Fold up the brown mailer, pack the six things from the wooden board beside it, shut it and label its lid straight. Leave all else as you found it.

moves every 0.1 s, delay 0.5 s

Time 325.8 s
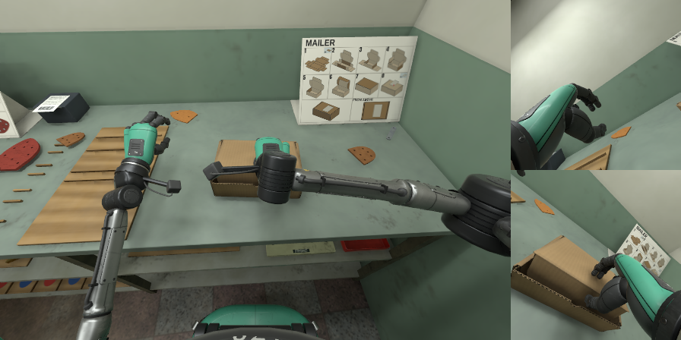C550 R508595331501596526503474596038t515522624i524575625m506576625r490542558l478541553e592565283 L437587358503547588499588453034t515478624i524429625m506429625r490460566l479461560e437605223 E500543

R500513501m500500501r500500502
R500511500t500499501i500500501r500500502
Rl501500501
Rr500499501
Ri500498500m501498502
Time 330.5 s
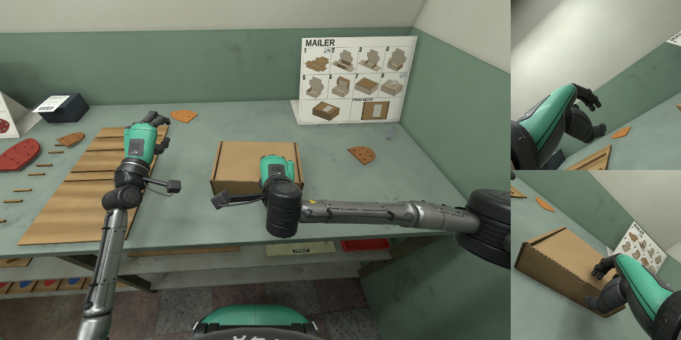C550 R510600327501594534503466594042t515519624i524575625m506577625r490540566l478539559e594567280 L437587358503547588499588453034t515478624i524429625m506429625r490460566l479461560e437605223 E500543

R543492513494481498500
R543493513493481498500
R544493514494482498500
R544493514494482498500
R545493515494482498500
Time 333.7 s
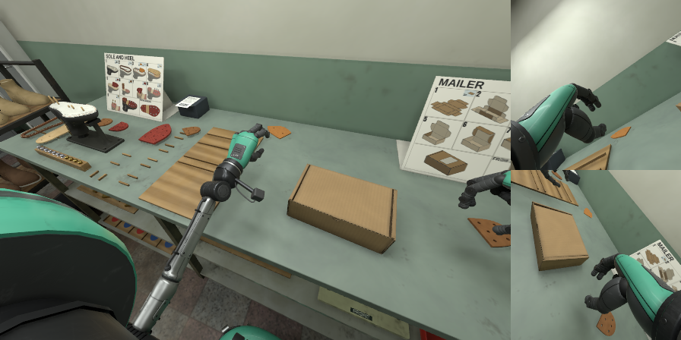C542 R613583287499600509484491598042t515519624i524575625m506575626r490540566l478539559e617542176 L519591371551547572473588462034t515478624i524429625m506429625r490460566l479461560e444608257 E533537

hold
hold
hold
R500504500500499500500e501507501 L500504500e496504503
R500512501e501522502 L500513500e492510506
R500520501e501535503 L500520501e492517507
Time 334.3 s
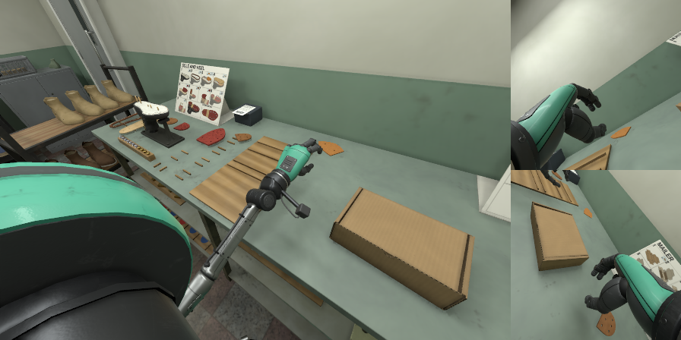C540 R620584271500600509497491600042t515519624i524575625m506575626r490540566l478539559e609542160 L538591367560547565468588466034t515478624i524429625m506429625r490460566l479461560e449609265 E541535

R501519501e501537502 L501519501e494519506
R501512500e500531502 L501512500e495515505
R500502499e499520502 L500502499
Re499509501
hold
hold
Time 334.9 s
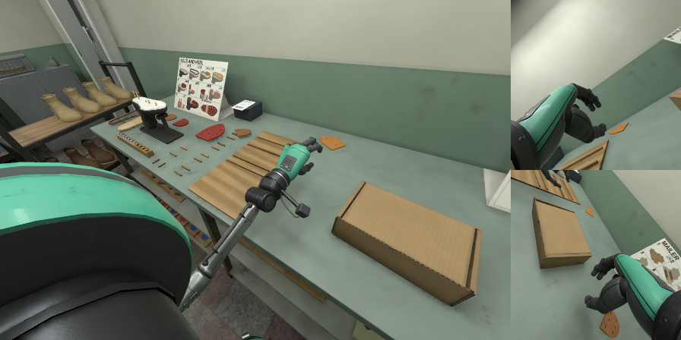C541 R619584269500600509496491600042t515519624i524575625m506575626r490540566l478539559e608547159 L536592365560547565468588465034t515478624i524429625m506429625r490460566l479461560e444608265 E541535

hold
hold
B500504500
B500511501
B500519501
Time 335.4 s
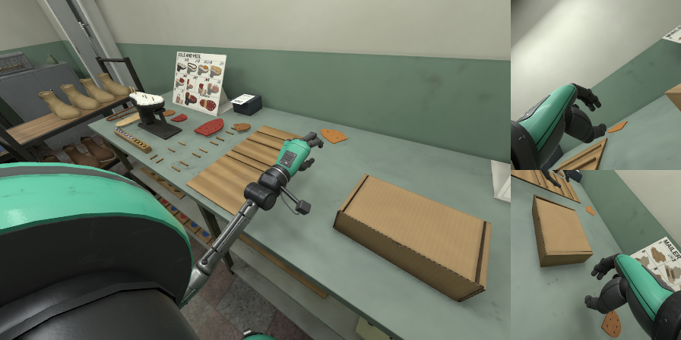C541 R618582269500600509496491600042t515519624i524575625m506575626r490540566l478539559e607550159 L536590364560547565468588466034t515478624i524429625m506429625r490460566l479461560e443607265 E541535

B499526502
B499533502
B499539503
B499545503
R499500501 L499500501 B498550503
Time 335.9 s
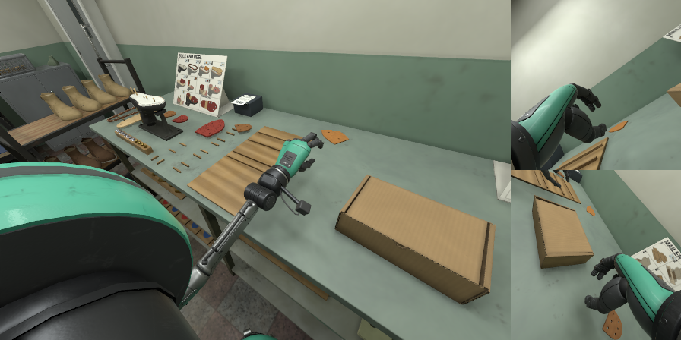C541 R618583269499600509496491600042t515519624i524575625m506575626r490540566l478539559e606550159 L535590364560547565468588466034t515478624i524429625m506429625r490460566l479461560e442607265 E541535

B499555503
B499559504
B498563504
B498565504
B498567504
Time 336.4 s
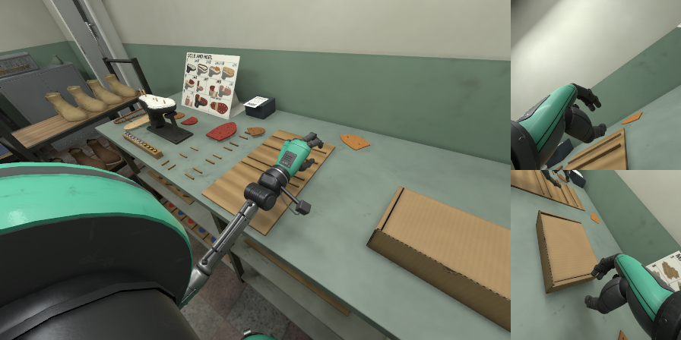C541 R618583269500600509496491600042t515519624i524575625m506575626r490540566l478539559e606550159 L535590364560547565468588466034t515478624i524429625m506429625r490460566l479461560e442607265 E541535

B498568504
B498568504
B499566505
B498565505
B498563504
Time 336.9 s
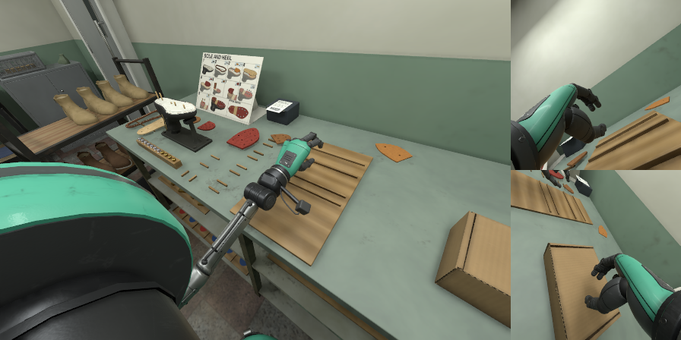C541 R618583269500600509496491600042t515519624i524575625m506575626r490540566l478539559e607550159 L535590364560547565468588466034t515478624i524429625m506429625r490460566l479461560e443607265 E541535

B498559503
B499555503
B499551503
B499545503
B499539503
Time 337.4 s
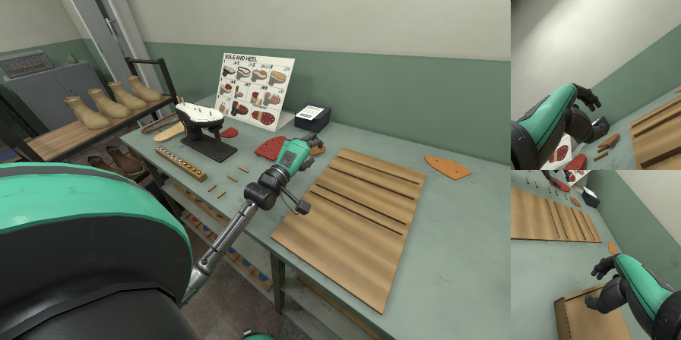C542 R618583268500600509496491600042t515519624i524575625m506575626r490540566l478539559e607550159 L535590364560547565468588466034t515478624i524429625m506429625r490460566l479461560e443607265 E541535

B499533502
B499526502
B499518501
B500511501
hold
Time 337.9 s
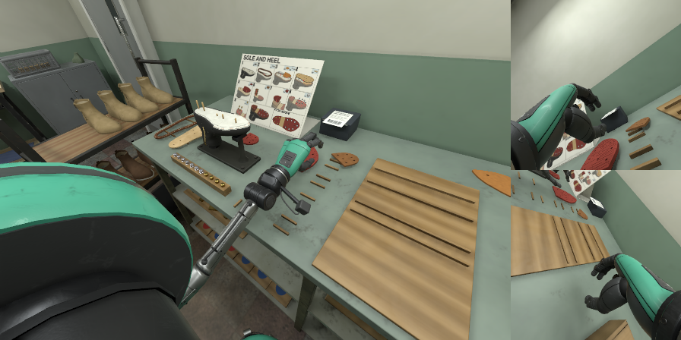C542 R618583268500600509496491600042t515519624i524575625m506575626r490540566l478539559e607550158 L536590364560547565468588466034t515478624i524429625m506429625r490460566l479461560e443607264 E541535

hold
hold
hold
hold
hold
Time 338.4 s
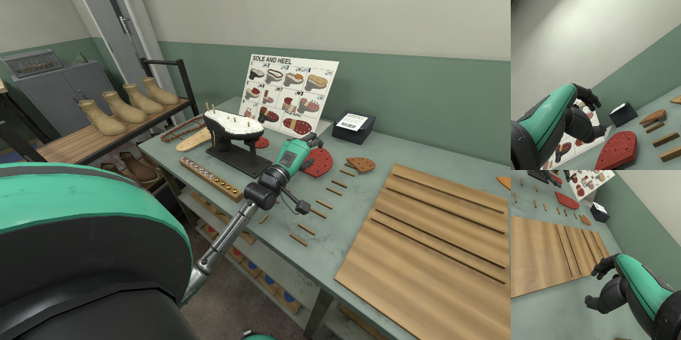C542 R618583269500600509496491600042t515519624i524575625m506575626r490540566l478539559e607550159 L536590364560547565468588466034t515478624i524429625m506429625r490460566l479461560e443607265 E541535

hold
hold
E496499
E476496
E446492
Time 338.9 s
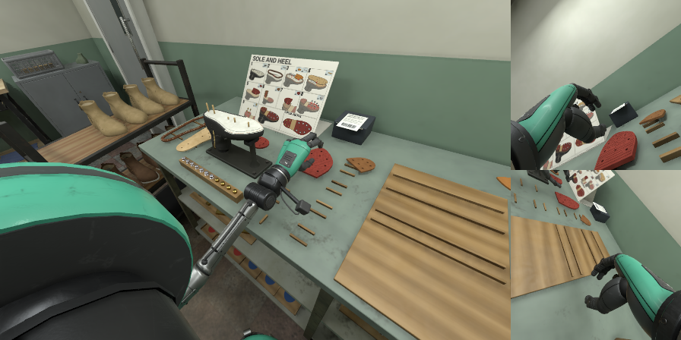C542 R618583269500600509496491600042t515519624i524575625m506575626r490540566l478539559e607550159 L536590364560547565468588466034t515478624i524429625m506429625r490460566l479461560e443607265 E541535

E416487
E402485
E410486
E438490
hold
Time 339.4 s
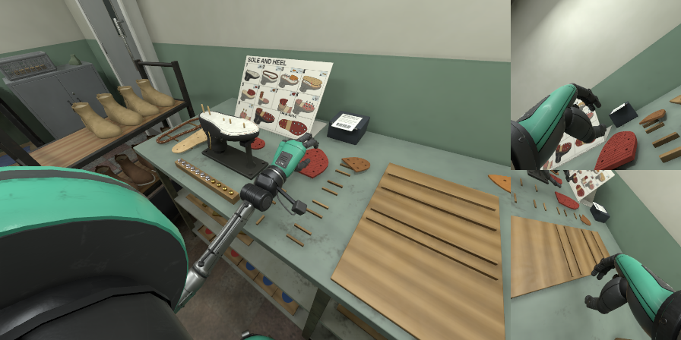C541 R614583277499600509489491599042t515519624i524575625m506575626r490540566l478539559e612550167 L525590366555547569471588463034t515478624i524429625m506429625r490460566l479461560e440607260 E537535

hold
hold
hold
hold
hold
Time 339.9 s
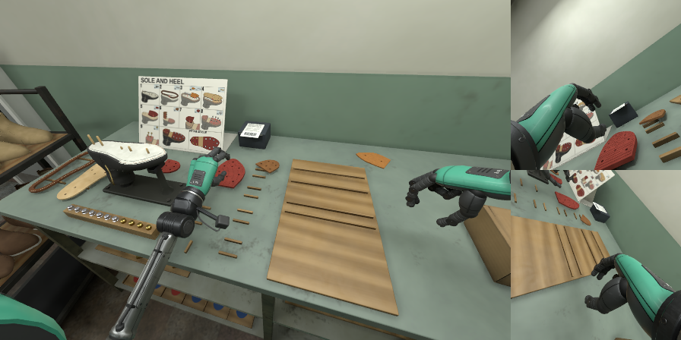C539 R586584316496600508451491587042t515519624i524575625m506575626r490540566l478539559e626551214 L469591364524547585487588455034t515478624i524429625m506429625r490460566l479461560e432608233 E514531

L506499521499499500500
L512498542
L515497553499499501500
L515498553498499501500
L515497552498499501500
L514497552498498501500
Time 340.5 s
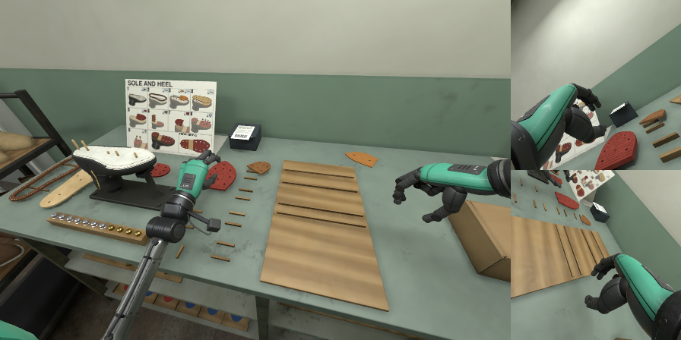C539 R585584318496600508450491586042t515519624i524575625m506575626r490540566l478539559e626551216 L468591366522547585488588454034t515478624i524429625m506429625r490460566l479461560e433609235 E513531

L514497552
L514498548498499500500
L509498531
hold
hold
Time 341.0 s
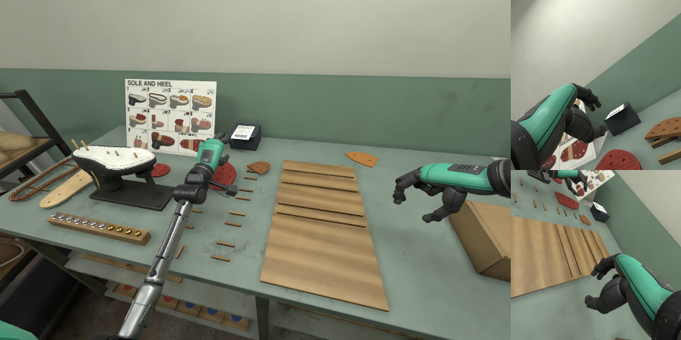C539 R585584318496600508450491586042t515519624i524575625m506575626r490540566l478539559e626551216 L475590393520550584488587451034t515478624i524429625m506429625r490460566l479461560e443605261 E513531

hold
hold
hold
L499500501
hold
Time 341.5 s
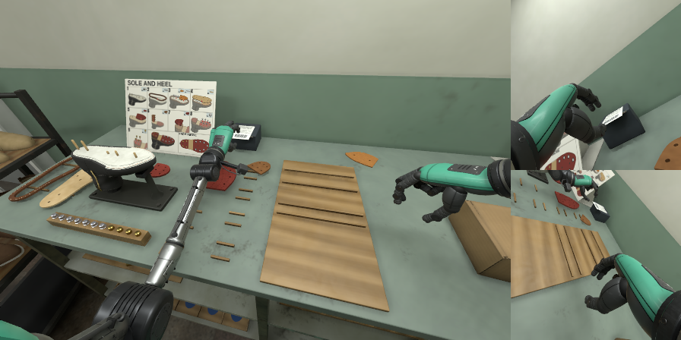C539 R585584318496600508450491586042t515519624i524575625m506575626r490540566l478539559e626551215 L479589406520552583489586450034t515478624i524429625m506429625r490460566l479461560e447599273 E513531

hold
hold
L501513510
L503524520500499500500
L505523529
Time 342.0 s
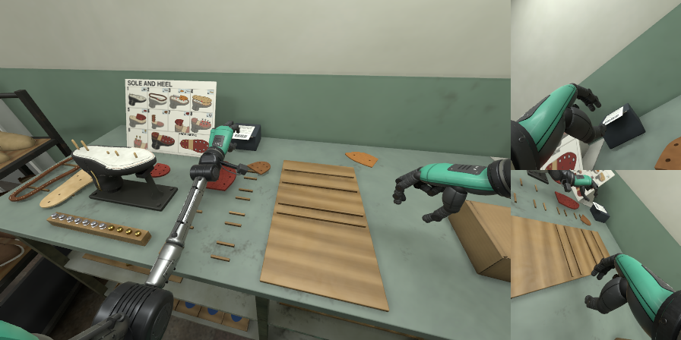C539 R585584318496600508450491586042t515519624i524575625m506575626r490540566l478539559e626551215 L479589406520552583489586450034t515478624i524429625m506429625r490460566l479461560e447599273 E513531

L507514531
L505506526
L503502518
L502499509
hold
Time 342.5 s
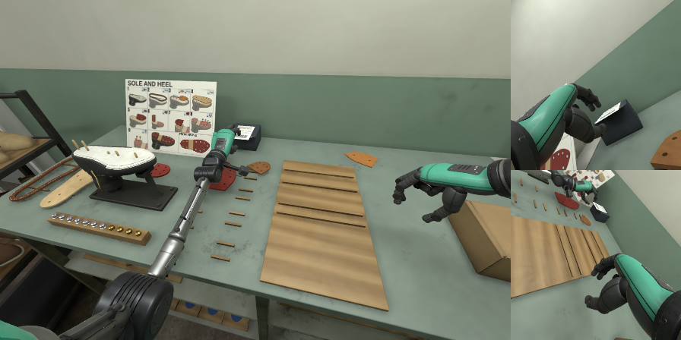C539 R585584318496600508450491586042t515519624i524575625m506575626r490540566l478539559e626551216 L480597413519552583489586450034t515478624i524429625m506429625r490460566l479461560e447595280 E513531

hold
L500499500
Lt500498500i500502500m500501500
Lt500496500i500504500m500504500
Li500504500
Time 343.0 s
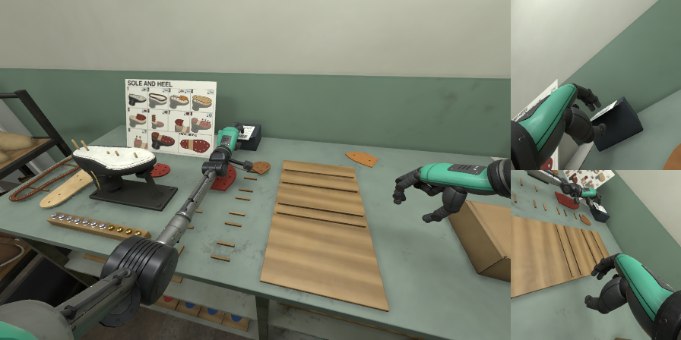C539 R585584318496600508450491586042t515519624i524575625m506575626r490540566l478539559e626551215 L482598422519552584489586450034t515478624i524429625m506429625r490460566l479461560e448587289 E513531

Lt500497500i500504500m500504500
Lt500497500i500504500m500504500
Lt500497500i500504500
Lt500497500i500504500m500504500
Lt500497500i500504500m500504500
Lt500497500i500504500
Lt500497500i500505500m500504500
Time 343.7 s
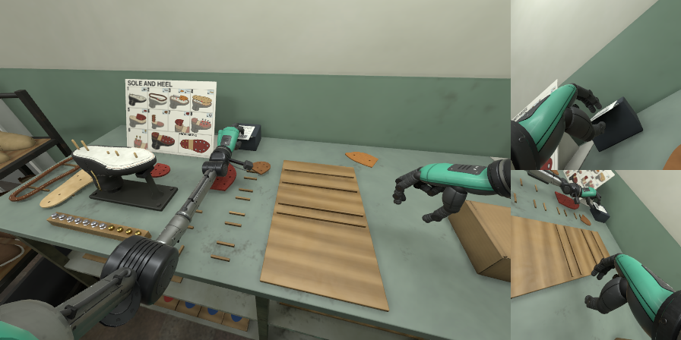C539 R585584318496600508450491586042t515519624i524575625m506575626r490540566l478539559e626551215 L482598422519552584489586450024t515473624i524435625m506434625r490460566l479461560e448587289 E513531

Lt499496500i500505500
Li500505500m500504500
Lt500496500i500505500m500504500
Lt500496500i500505500
Lt500496501i499500500m500504501
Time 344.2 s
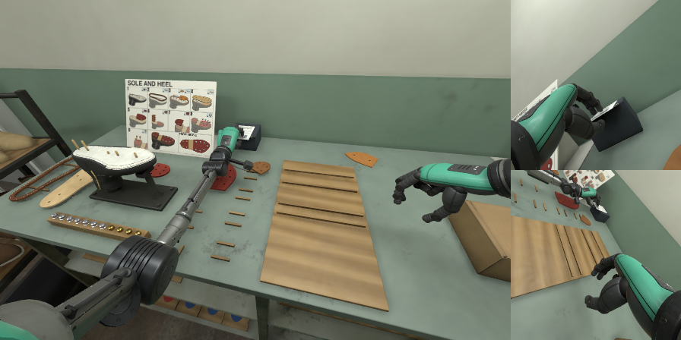C539 R585584318496600508450491586042t515519624i524575625m506575626r490540566l478539559e626551216 L482598422519552584489586450013t516469624i524441625m506440625r490460566l479461560e448587289 E513531

Lt500496500m500504500
Lt500494500m500504500
Lt500495499i500502499m500501499
Lt501493498i500504499m500503499r500500499l500500499
Lt501489496i499506498m500506497r500500497l500500497
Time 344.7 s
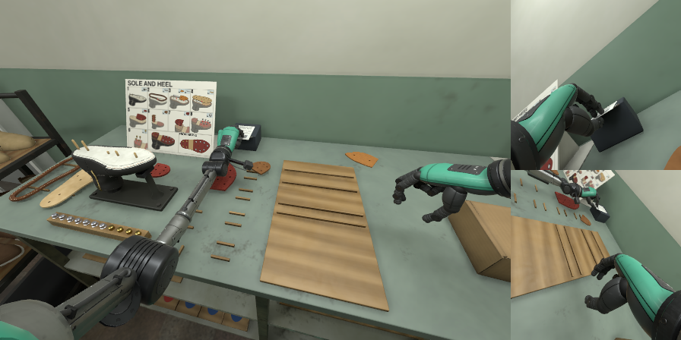C539 R585584318496600508450491586042t515519624i524575625m506575626r490540566l478539559e626551216 L482598422519552584489586450003t515464625i524446626m506445625r490460566l479461560e448587289 E513531

Lt501488496i498507498m499507497l501500497
Lr500500497
Lm499507496r500500497l501499497
hold
L500499499r500500497l500500498
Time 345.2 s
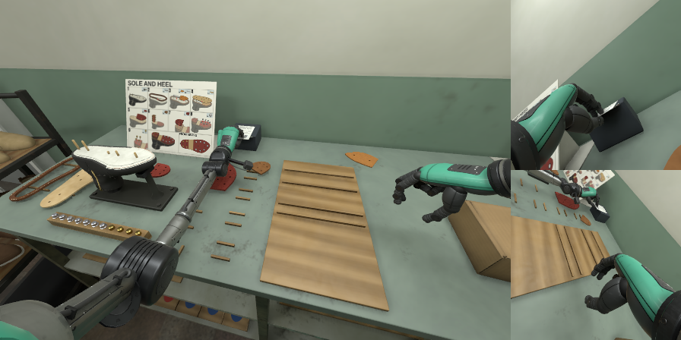C539 R585584318496600508450491586042t515519624i524575625m506575626r490540566l478539559e626551216 L482598422519551584489586450000t515462625i524447626m506446626r490460565l479461559e448587289 E513531

L499493497r500500497l500500498
L499484494m500506497l500500498
L498474489
L496461483i499506497m500505498r500499498l500499498
L495454480
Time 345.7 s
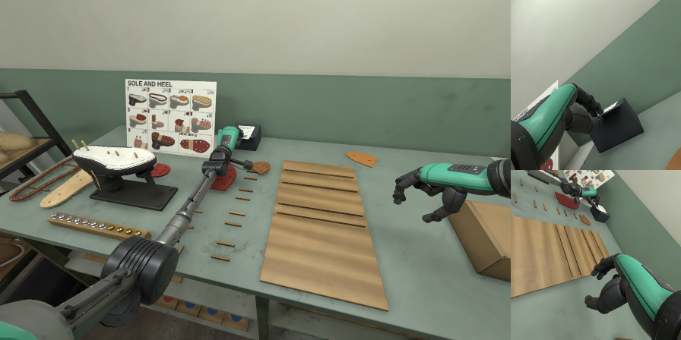C539 R585584318496600508450491586042t515519624i524575625m506575626r490540566l478539559e626551216 L482597422519551584489586450000t515460624i523447626m506447625r490460560l479460555e448588288 E513531

L494453474
L493459469i499505498r499498499l500499499
L494474477
L497489491
hold
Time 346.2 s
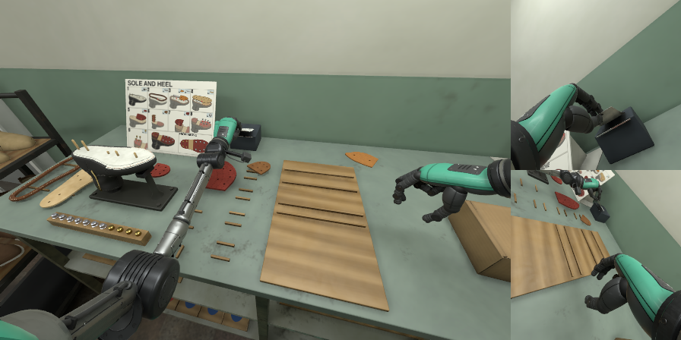C539 R585584318496600508450491586042t515519624i524575625m506575626r490540566l478539559e626551216 L481582416519552584489586450000t515459624i523448625m506448625r490460557l479460552e450593283 E513531

hold
hold
hold
L501498499
hold
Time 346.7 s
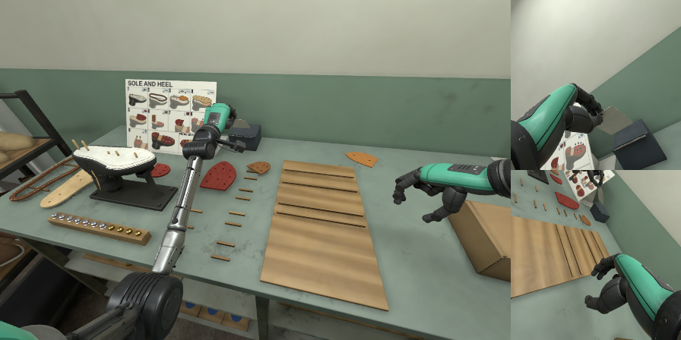C539 R585584318496600508450491586042t515519624i524575625m506575626r490540566l478539559e626551216 L478571407519552583489586449000t515459624i523448625m506448625r490458556l478459551e451597277 E513531

hold
hold
R499496516500495500500t500505500i500495500m500495500 L504499479501500500500
R497492532500489500500 L507499457501499499500e508520465
R496490540500486500500i500495500m500494500 L509500446501499499500e503523456
R496490539500486500500t500504500i500495500m500494500 L508499447501499498500e495519457
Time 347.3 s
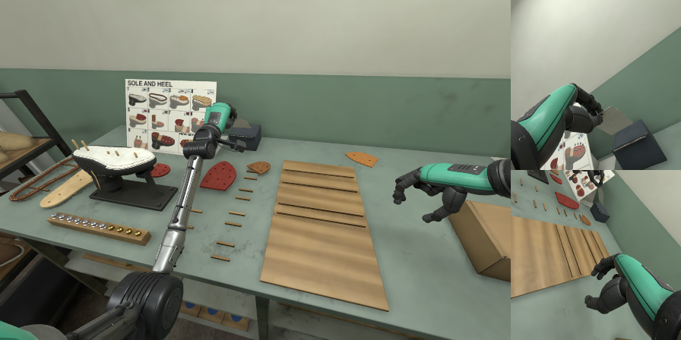C539 R585584318496600508450491586042t515519624i524575625m506575626r490540566l478539559e626551215 L479571407519552583489586449000t515459624i523448625m506448625r490458556l478459551e451597277 E513531

R495490539500487499500t500504500i500495500m500494500 L508500448501499498500e491516458
R495491536501488499500t500504500i500494500m500494500 L508500448501499498500e490513458
R497494523501492500500t500504500i500494500m500494500 L509500448501499499500e488511458
Rt500504500i500494500m500494500 L509499447501499498500e487508458
Rt500505500i500494500m500494500 L510499446e487505457
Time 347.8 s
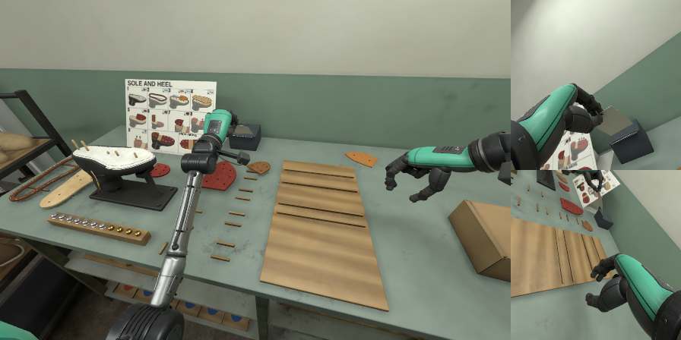C539 R583580332494600506436491576030t515524624i524569626m506568626r490540566l478539559e620559234 L482570388518550585491587451000t515459624i523448625m506448625r490458556l478459551e452605262 E513531

Rt500505500i500494500m500494500 L509499450501500498500e487502459
Rt500505500i500494500m500494500 L505499469e491500474
Rt500505500i500494500m500494500 L502500488e495500490
Rt500505500i500494500 Le498500499
Rt500505500 L500501501
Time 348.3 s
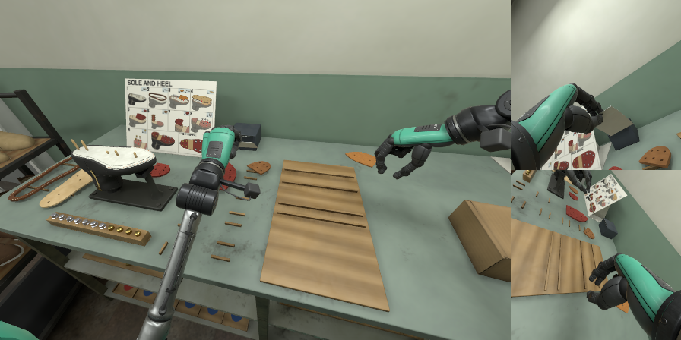C539 R582578342493600506427491568014t515530624i524560626m506559626r490540566l478539559e615559246 L486570361518548586494588452000t515459624i523448625m506448625r490458556l478459551e447610240 E513531

R500500500t500505500m500499499
Rt500505500
R499499500t500505498i499497498m500497498 L499500499
Rt501515494i497492497m499492497r500500498l501500498
Rt504529485i496486493m499486492r500500497
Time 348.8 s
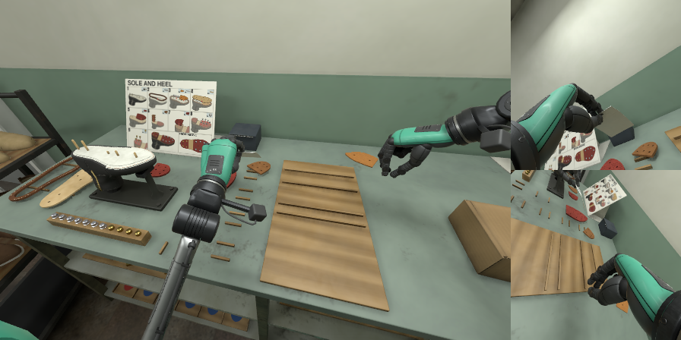C539 R582578342493600506427491568000t515538625i524551626m506551626r490540566l478539559e615559246 L488570353518547586495588453000t515459624i523448625m506448625r490458556l478459551e445610233 E513531

Rt506537477i494481490m498482488r500500497l501500497
Rt506535478r500500497
Rt505528482i493486492m499487491r500500497l500500498
Rt505524484m499492495r500500497l500500498 B500499500
Ri494485492m499493496r500500497l500501498 B500495499
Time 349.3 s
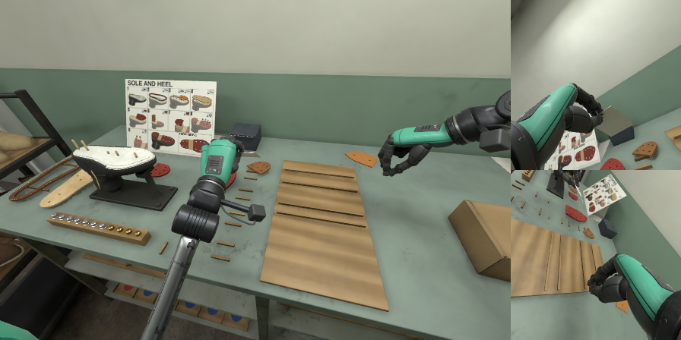C539 R582578342493600506427491568000t515544623i524548625m505548624r490540564l479539558e615559246 L487570353519547586495588453000t515459624i523448625m506448625r490458556l478459551e445610233 E513531

Rr500501497l500501498 L500500500 B499488499
Rl500501498 B498481498
R503500498500500500500r500501498l500501498 B498475497
Rr500501498l500501498 B498470496
Rr500501499 B497464496
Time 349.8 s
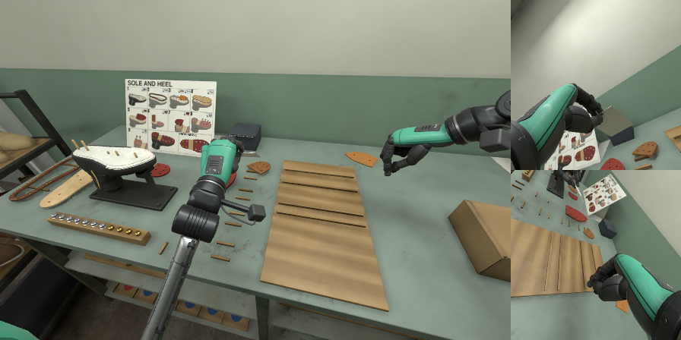C539 R582578342493600506427491568000t515553619i524547624m505540619r490540560l479540554e615559246 L488570353519547586495588453000t515459624i523448625m506448625r490458556l478459551e445610233 E513531

Rr500502499 B496459496
B496454495
Rr499501499 B496450494
R501500500 B496446494
B496443494
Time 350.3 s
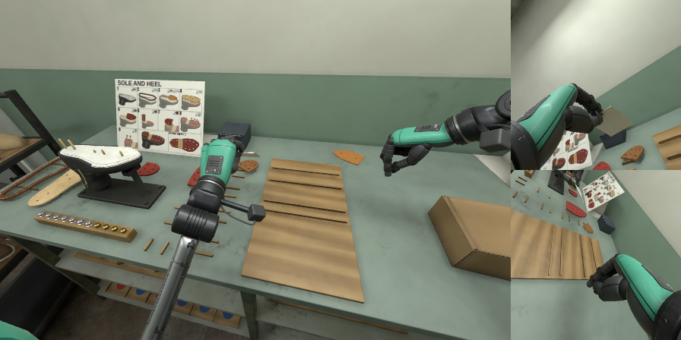C539 R582578342494600506427491568000t515553619i524546624m505540619r490541556l478542551e615559246 L487570353519547586495588453000t515459624i523448625m506448625r490458556l478459551e445610233 E513531

B495440493
B495439493
B495438493
B495438493
B495438493
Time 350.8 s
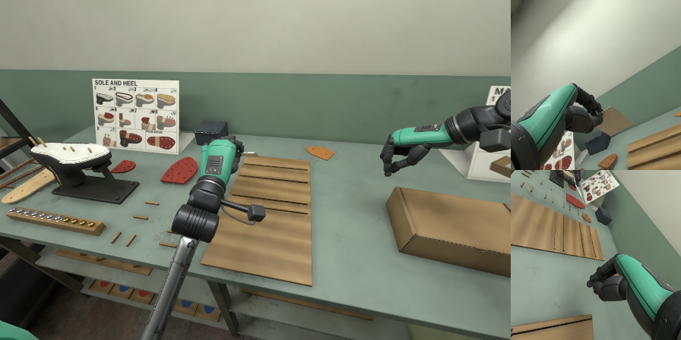C539 R582578342493600506427491568000t515553619i524546624m505540619r490543556l478542551e615559246 L487570353519547586495588453000t515459624i523448625m506448625r490458556l478459551e445610233 E513531

B495440493
B495442493
B495444494
B496447494
B496451495
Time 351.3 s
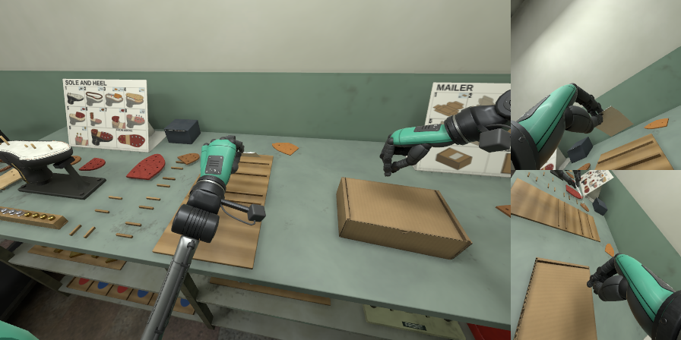C539 R582578342493600506427491568000t515553619i524546624m505540619r490543556l478542551e615559246 L487570353519547586495588453000t515459624i523448625m506448625r490458556l478459551e445610233 E513531

B496455495
B497460496
B497466496
B498471496
B498477497
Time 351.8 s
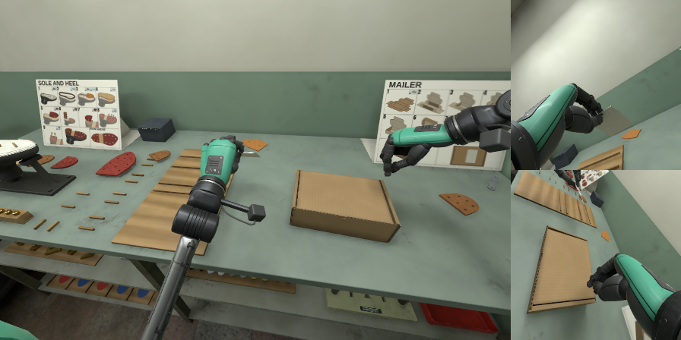C539 R582578342493600506427491568000t515553619i524546624m505540619r490543556l478542551e614559247 L487570353518547586495588453000t515459624i523448625m506448625r490458556l478459551e444610233 E513531

B499484498
B499490499
hold
hold
hold
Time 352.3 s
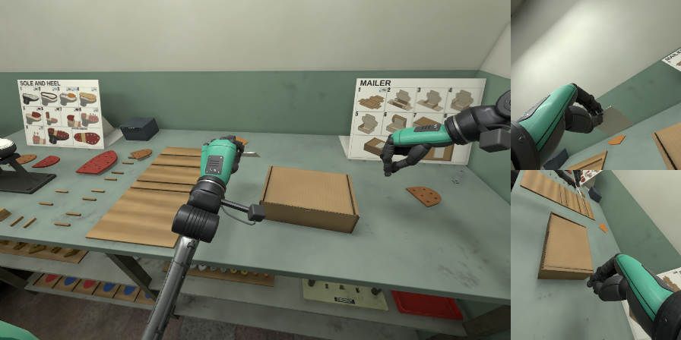C539 R582578342493600506427491568000t515553619i524546624m505540619r490543556l478542551e614559247 L487570353518547586495588453000t515459624i523448625m506448625r490458556l478459551e444610233 E513531

hold
hold
hold
E489508
Lt500491497m500504498r500499500 E468524
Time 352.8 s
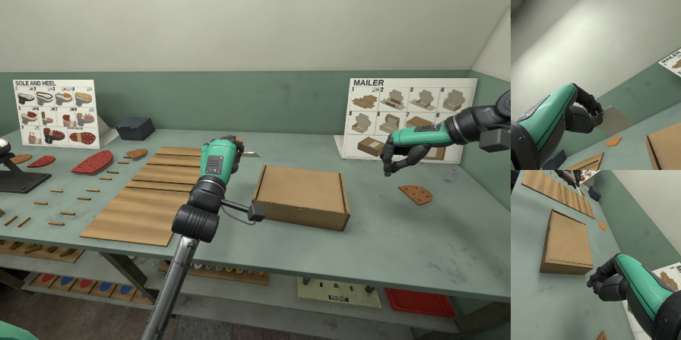C539 R582578342493600506427491568000t515553619i524546624m505540619r490543556l478542551e615559246 L487570353519547586495588453000t515459624i523448625m506448625r490458556l478459551e445610233 E513531

E449538
E446541
E461529
hold
hold
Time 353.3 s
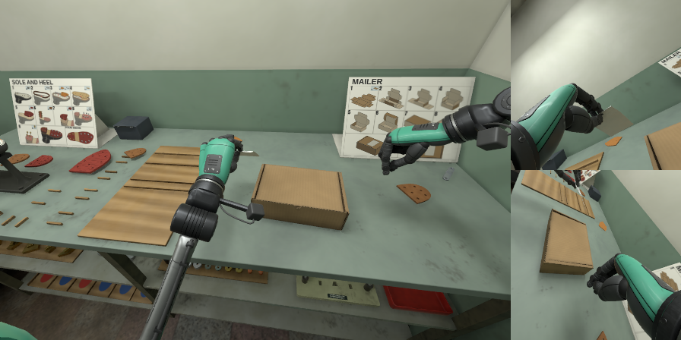C541 R578577345493600506425491565000t515553619i524546624m505540619r490543556l478542551e614558251 L483569353515547587497588453000t515459624i523448625m506448625r490458556l478459551e445609231 E511533

hold
hold
hold
hold
L521501500500500501500e510500502
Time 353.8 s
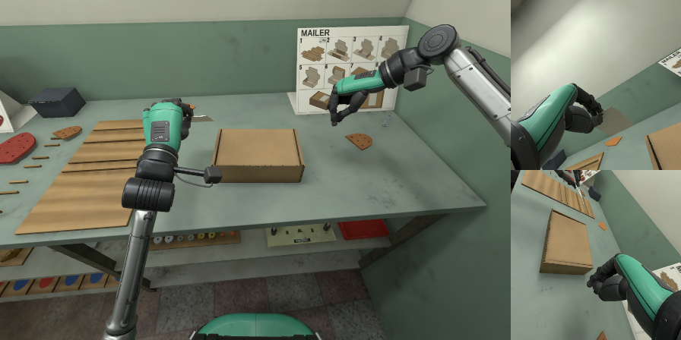C549 R554574359492600504414491550000t515553619i524546624m505540619r490543556l478542551e607555273 L459566349499547588506588453000t515459624i523448625m507448625r490457556l478459551e445606222 E500541

L543502500500499502500e518500506
L556502500500499502500e520500509
L556501500500499502500e514499514
L555501500500500502500e508499519
L554503500500500502500e502498524
L550512500e495498527
R497500500 L544519500500500501500e490498527
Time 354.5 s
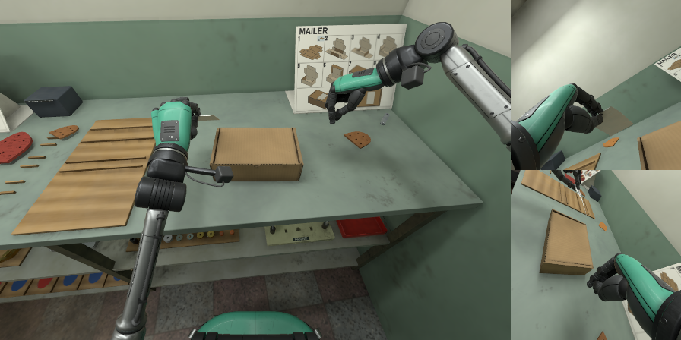C549 R554574359492600504414491550000t515553619i524546624m505540619r490543556l478542551e607555273 L470567349497547588505588453000t515459624i523448625m507448625r490457556l478459551e450606224 E500541

R480502503 L527521500e488498519
R460503507 L510517500e488499509
R449504509 L500514499e488499503
R448505508 L498513497e488500502
R449505508 L499513495e485499503
